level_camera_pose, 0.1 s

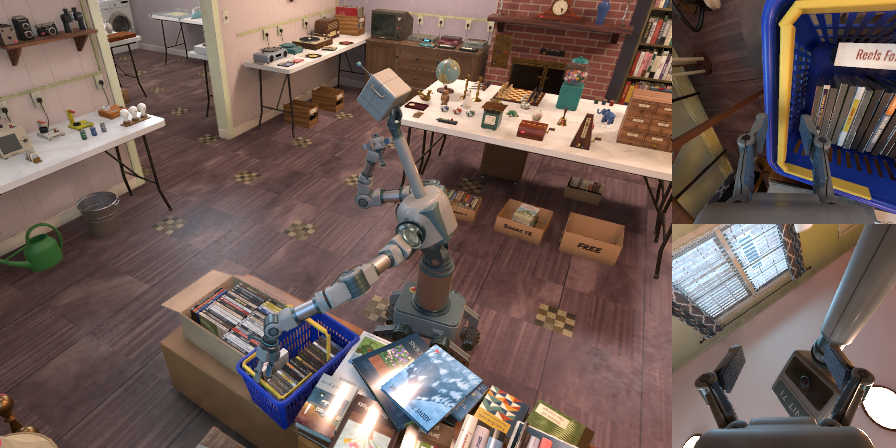R 181 786 1787, -8 -42 -90, 96 -26 4, 96. L -262 1392 1070, -21 95 -22, 63 31 71, 42. Base. Camera 1637, 0 56 83, 100 0 0
R545697697492458410596474504096 L435848518479595478563531571042 B500500500

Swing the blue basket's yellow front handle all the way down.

R543691697492449414592464513096 L435845518479595478563531571042
